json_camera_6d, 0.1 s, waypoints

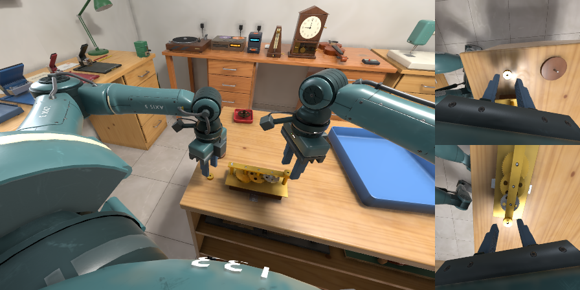R 187 57 453, 0 75 66, -12 -66 74, 40. L -23 67 526, 0 75 66, 53 -56 64, 34. Base. Head 38 42. Camera 448, 0 -75 -67
{"right": {"position": [0.187, 0.057, 0.453], "rotation": [-0.992, 0.084, -0.092, -0.125, -0.658, 0.743], "gripper": 0.040}, "left": {"position": [-0.023, 0.067, 0.526], "rotation": [-0.848, -0.353, 0.395, 0.529, -0.561, 0.637], "gripper": 0.034}, "base": [0.000, 0.000, 0.000], "head": [0.661, 0.729]}

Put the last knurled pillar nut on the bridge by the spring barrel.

{"right": {"position": [0.200, 0.043, 0.420], "rotation": [-0.992, 0.084, -0.092, -0.125, -0.657, 0.744], "gripper": 0.040}, "left": {"position": [-0.023, 0.067, 0.526], "rotation": [-0.843, -0.359, 0.401, 0.538, -0.557, 0.632], "gripper": 0.034}, "base": [0.000, -0.001, -0.001], "head": [0.659, 0.729]}
